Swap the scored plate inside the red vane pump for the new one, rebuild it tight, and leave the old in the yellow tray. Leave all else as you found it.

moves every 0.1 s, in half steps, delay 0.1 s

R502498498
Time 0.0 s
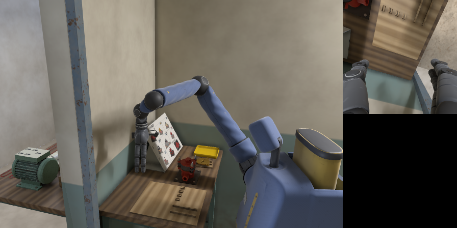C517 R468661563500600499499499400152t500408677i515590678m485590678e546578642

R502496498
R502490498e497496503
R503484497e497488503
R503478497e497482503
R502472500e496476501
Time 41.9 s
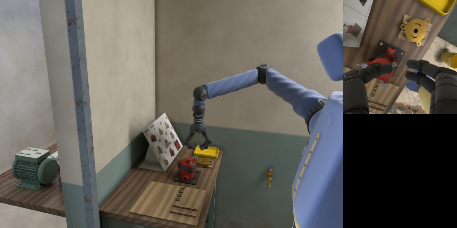C517 R546679636501600498600498493029t500472658i515523660m485523660e645563663

R489498488499592496500t500502500i500501500m500501500
R491500488501588496500t500500501e483496496
R491502488501582496500e482486494
R492506490502560498500t500499501e487498497
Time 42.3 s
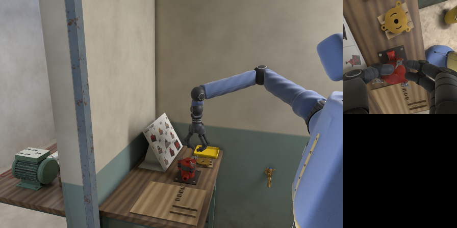C517 R544679634503600496572496431026t500475658i515523660m485523660e641562662

R496512493500536500500e492512500
R501508496500516500500
R502500498500504500500
hold
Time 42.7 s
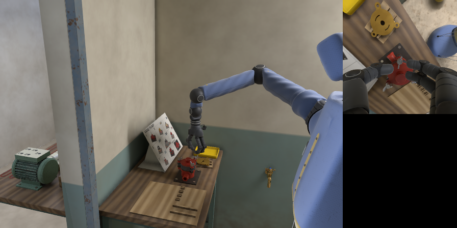C517 R543682633503600496553495415028t500474659i515524660m485524660e640563662

hold
R502490498
R502490498
R502514498
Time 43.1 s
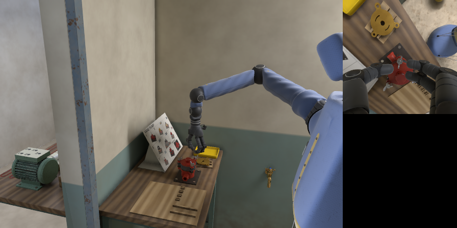C517 R543681633502600496553495415028t500474659i515524660m485524660e641562662

R502540498
R502546498
R499536496
R501526496
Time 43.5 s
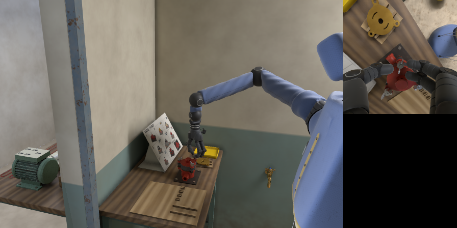C517 R543690633503600496553495415028t500474659i515524660m485524660e638567662

R502516498
R502508498
hold
hold
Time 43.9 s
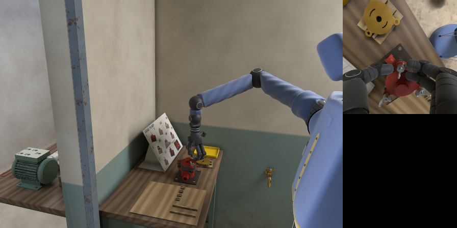C517 R543693633503600496553495415028t500474659i515524660m485524660e638568662

hold
Rt500506500i500495500m500495500
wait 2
Rt500503500i500495500m500495500
Rt500502500
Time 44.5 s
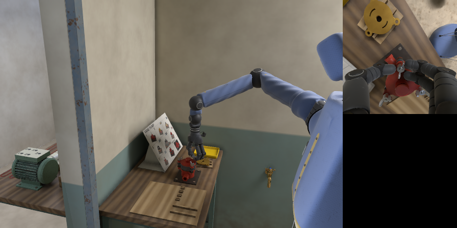C517 R543693633503600496553495415017t500480659i515519660m485519660e638568662

Rt500503500i500495500m500495500
Rt500503500i500495500m500495500
Rt500504500i500495500m500495500
Rt500499500i500501500m500495500
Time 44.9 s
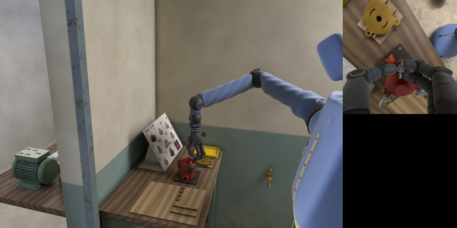C517 R543693633503600496553495415009t500482659i515514660m485514660e638568662

Rt500500499i500499500m500500499
Rt500502498i500498499m500499499
Rt500504498i500496498
Rt500503499i500497499
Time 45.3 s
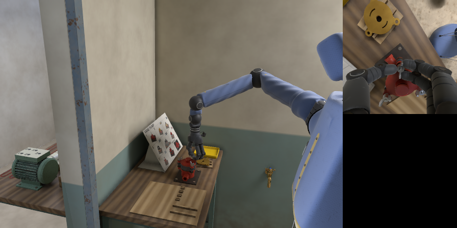C517 R543693633503600496553495415008t500483658i515514660m485513660e638568662

hold
hold
R502484498500496500500e500490498
R502472498500490500500
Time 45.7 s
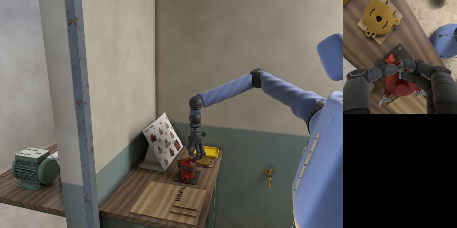C517 R543693633503600496553495416008t500483658i515514660m485513660e638567662

R501466496500488500500
R501468496500490500500
R502480498500494500500
hold
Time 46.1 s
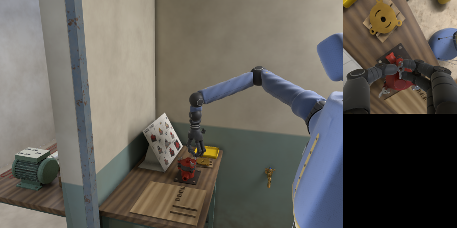C517 R543686633502600496560495420008t500483658i515514660m485513660e639564662

hold
hold
R502484491502502500500
R502474481502506500500
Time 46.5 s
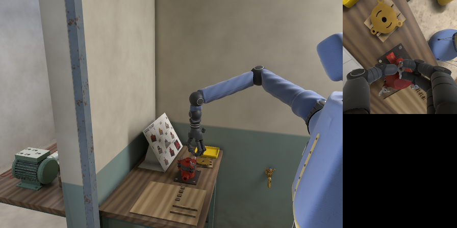C517 R543686633503600496560495420008t500483659i515514660m485513660e639564662

R501478449500516500500
R502488412500530500500e476498493
R502496383500540500500e463500489
R500502367500544500500i500497498m500498499e450508486
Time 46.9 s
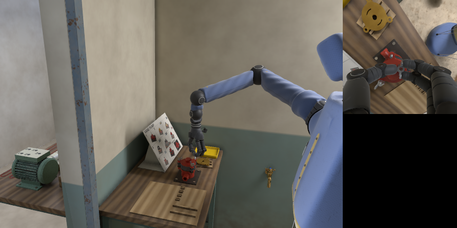C517 R543683619502600496545496411008t500483659i515514660m485513660e634563660

R501516369500546500500t500503499i500496498e443512483
R502530373498544500500e439522482
R501544379498542500500m500497499e435532481
R504560385498540500500e427540475
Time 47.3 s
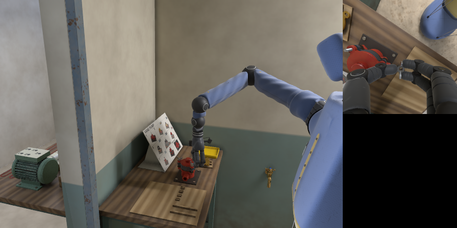C517 R543688591501600496513496401007t500483659i515513660m485513660e619566655

R502574387498538500500e425550473
R500578394496536501500e426558469
R501572410498532500500e437556473
R504562432498524502500e454552477
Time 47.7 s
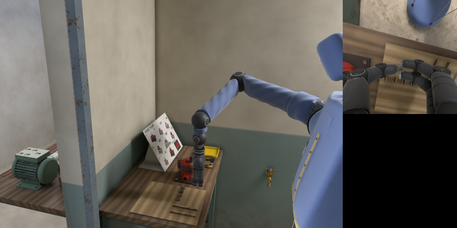C517 R542704568500600496484496401007t500483659i515513660m485512660e601577648

R504552462498512502500e477546489
R501544487e496534501
R500530498
R502518500
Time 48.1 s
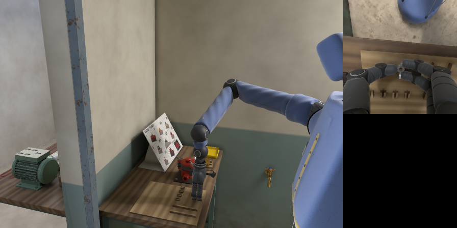C517 R543716561499600496476495403007t500483659i515513660m485512660e597584645

R502506498m500498499
R502500498t500502499i500497499m500499499
hold
hold
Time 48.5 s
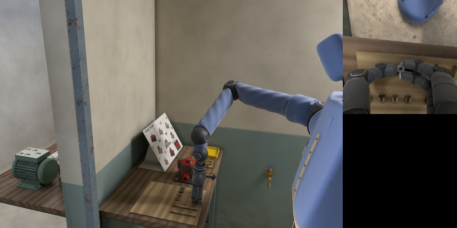C517 R543717561499600495476495403007t500483659i515513660m485512660e597585645

Rt500501500i500498499m500499500
Rt500500501i500500499
R500498498t500498500i500501500m500501500
Rt500497500i500503500m500503500
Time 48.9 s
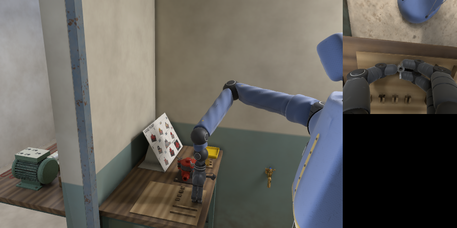C517 R543717561499600495476495403008t500483659i515514660m485513660e597585645

Rt500495500i500504500m500504500
Rt500491501i500509500m500509500
Rt500489502i500508500m500509500
Rt500490502m500507500
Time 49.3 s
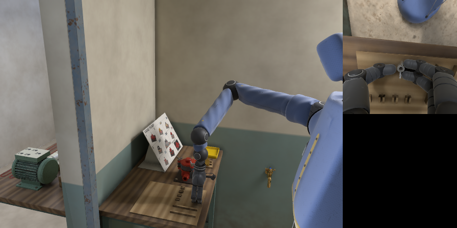C517 R543717561499600495476495403020t500477658i515521660m485519660e597585645

Rt500493501
hold
hold
hold
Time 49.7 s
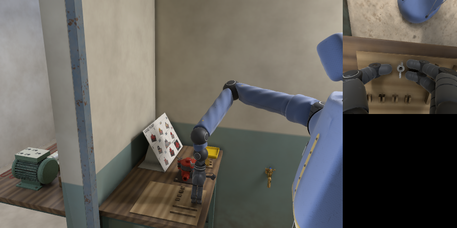C517 R543717561499600496476495403032t500470658i515524660m485524660e597585645

Rt500499501
Rt500500501
Rt500501501
R502498498t500501501
R502488498t500501501
R502474498t500502501
R499454504t500503500
R494436518
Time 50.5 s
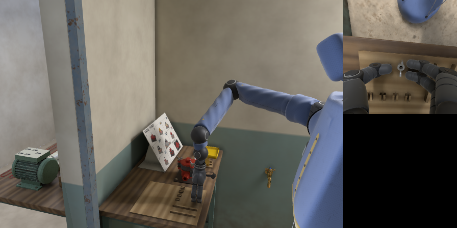C517 R542713561498600495476495403030t500472659i515524660m485524660e598581646

R484426542e539454520
R475422573t500501499e552450526
R467424593e562456530
R464428600e559462526
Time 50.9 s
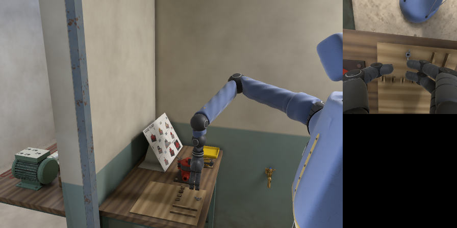C517 R538697574498600495476495403028t500474659i515524660m485524660e609571652

R462434602e547468517
R461444604502498498500
R459460607
R458474611
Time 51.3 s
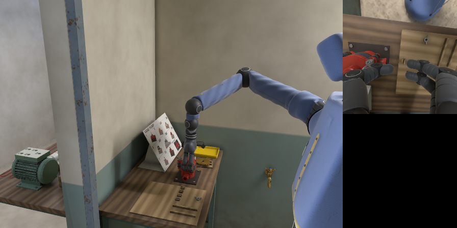C517 R529685598499600494477494403027t500474658i515524660m485524660e619565655

R460486611e513496505
R462494608502498502500e504496501
R467504587
R479518554
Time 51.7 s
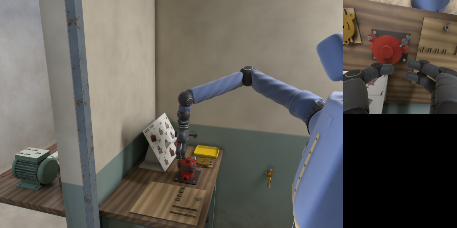C517 R521683623499600494478494403027t500474658i515524660m485524660e621565656

R489530525
R497534507
R502532498
R501524496
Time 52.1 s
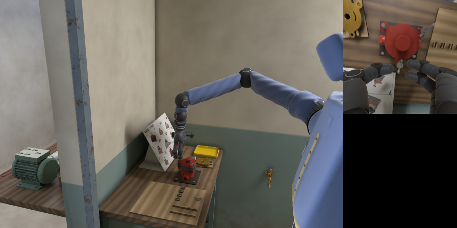C517 R518690628499600495478495403027t500474658i515524660m485524660e619569656

R501516496
hold
hold
hold
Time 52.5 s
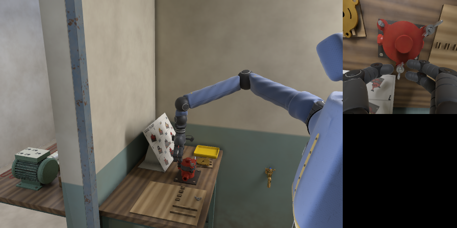C517 R518693628499600495478495403027t500474658i515524660m485524660e619570656

hold
Rt500504500i500496500m500496500
Ri500495500m500495500
Rt500504500i500495500m500495500
Rt500503500i500495500m500495500
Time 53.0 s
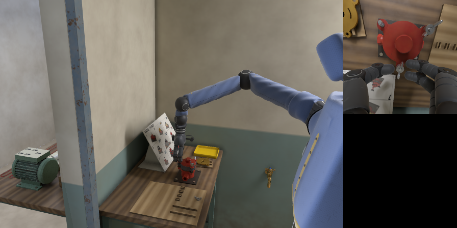C517 R518693628499600495478495403020t500478658i515521660m485521660e619570656

Rt500503500i500495500m500495500
Rt500503500i500495500m500495500
Rt500503500i500495500m500495500
Rt500504500i500495500m500495500
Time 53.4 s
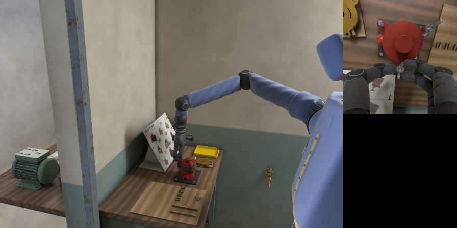C517 R518693628499600495478495403012t500481659i515515660m485515660e619570656

Rt500499500i500498500m500495500
Ri500500499m500495500
R502498498t500502499i500498499m500499499
Rt500505498i500497498
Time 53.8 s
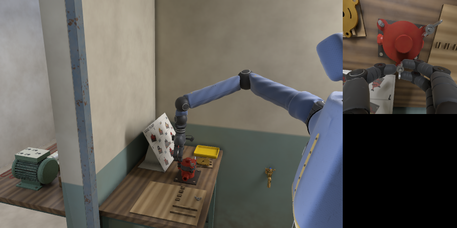C517 R518693628499600495478495403009t500480659i515514660m485510661e619570656

hold
R502494498i500497499m500499499
R502484498500496500500m500498499
R502472498500490500500
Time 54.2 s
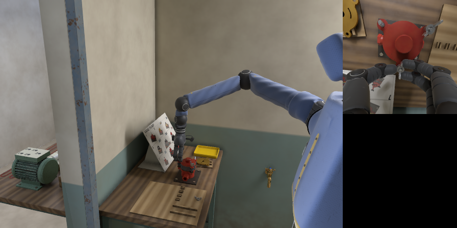C517 R518693628499600495478495402007t500483658i515513660m485512660e619569656

R501466496500488500500i500496499e497484497
R501470496500490500500e495482495
R502480498500494500500e495494497
Re498500498
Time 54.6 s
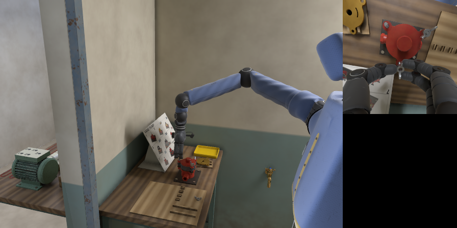C517 R518687628499600495486495401007t500483658i515513661m485512660e619566656

hold
Ri500496498m500497499
R501494496
R503486493
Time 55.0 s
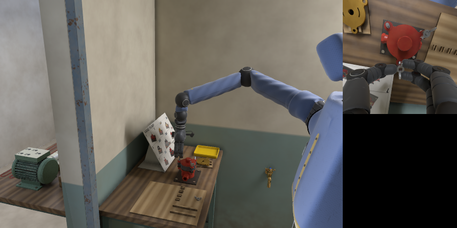C517 R518686628499600495486495401007t500482658i515513661m485511660e619565655

R505478487
R515478464500504500500
R525484435500506500500
R533490407502508500500
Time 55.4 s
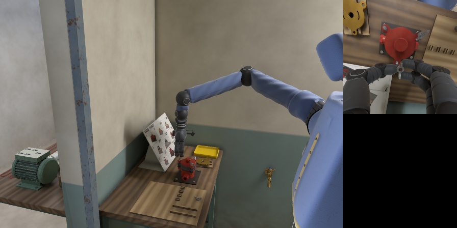C517 R521683623499600495484495401007t500482658i515513661m485511660e621564656

R540496391500510498500
R542506389500508498500e487506497
R543518393500508500500e480506492
R537540406498508500500
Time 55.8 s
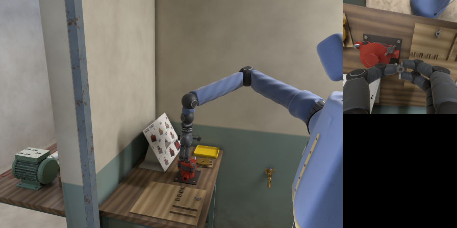C517 R529684600498600496478496403007t500482658i515513661m485511660e617565654

R529562424498506498500
R522584442498506498500
R517596453e470558492
R514586468498502500500e478550494
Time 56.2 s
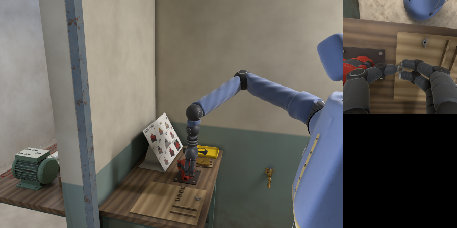C517 R535700584499600496473495404007t500482658i515513661m485511660e610575652

R510568478
R506548489
R503536495
R502524498
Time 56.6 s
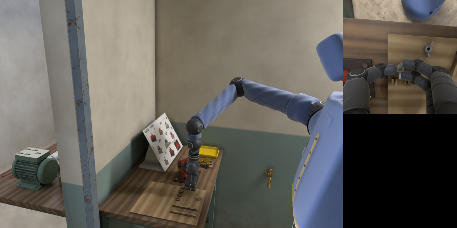C517 R536714581499600495473495404007t500482658i515513661m485511660e607582651

R502514498
R502506498
hold
hold
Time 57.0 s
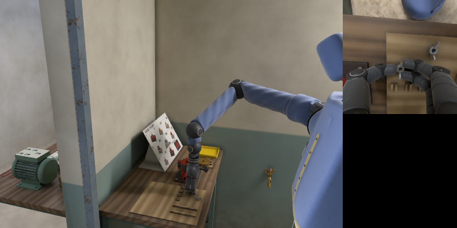C517 R536717581499600495473495404007t500483658i515513661m485511660e607584651

Rt500502499i500498498m500499499
Rt500501500i500499500m500499500
Rt500498500i500502500m500502500
Rt500497500i500503500m500503500
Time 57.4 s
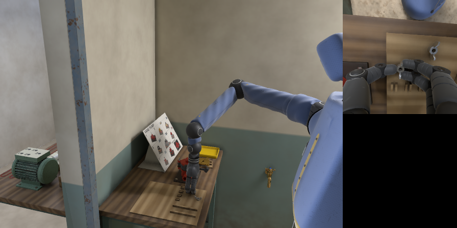C517 R536717581499600495473495404008t500482658i515514661m485512660e607584651

Rt500496500i500504500m500504500
Rt500491502i500509500m500510500
Rt500488503i500509500m500511500
Rt500489502
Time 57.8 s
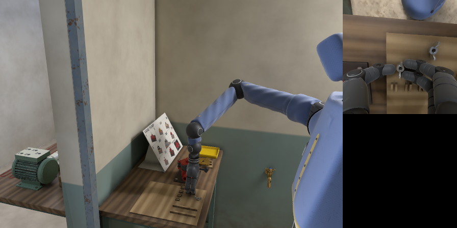C517 R536717581499600495473495404023t500475658i515522661m485521660e607584651

Rt500491502m500504500
Rt500494501i500501499
Rt500496500
hold
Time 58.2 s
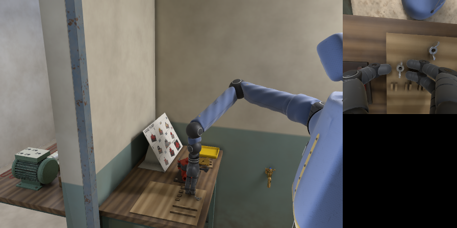C517 R536717581499600495473495404033t500468658i515524660m485524660e607584651

Rt500499501
Rt500500501
Rt500501501
R502496498t500501501
R502488498t500502501
R502476498t500502501
R502456502500504500500t500504500e509474502
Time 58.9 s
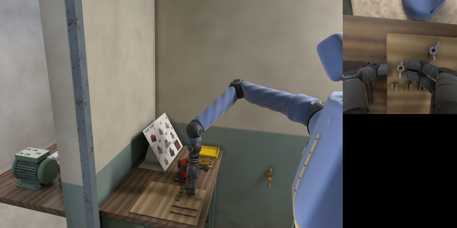C517 R536716581499600495473495404032t500470659i515524660m485524660e608583652

R502432508500506500500
R500410520500512500500t500503499
R502396538502522500500
R503396554502530500500e555452519
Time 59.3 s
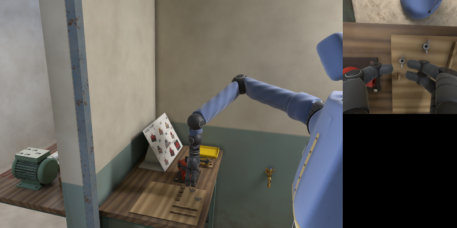C517 R536700584498600495465495406028t500473659i515524660m485525660e615573655

R504408567500536498500e559460520
R502434577500544498500e559476520
R503466589500550500500
R504498577500542500500
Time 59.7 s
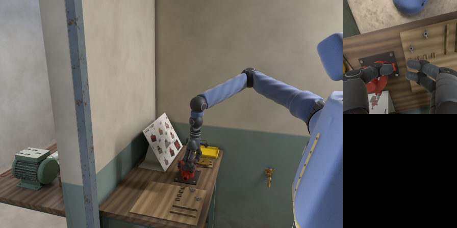C517 R537683601496600496439494421028t500474658i515524660m485525660e629567659

R502520549502526500500
R500532520502512500500
R498532502502504500500
R501526496
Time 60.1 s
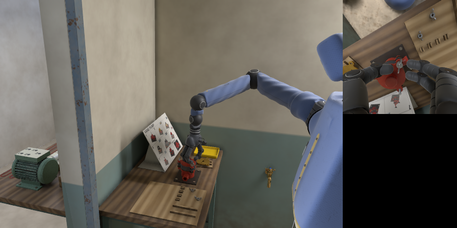C517 R537688611496600496426495433028t500474658i515524660m485525660e631571661

R503522495
R502514498
hold
hold
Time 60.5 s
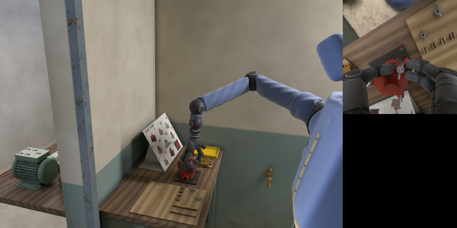C517 R537693611496600497426495433028t500474658i515524660m485525660e631573661

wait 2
Rt500503500i500496500m500495500
Rt500504500i500495500
Rt500504500m500495500
Rt500503500i500495500m500495500
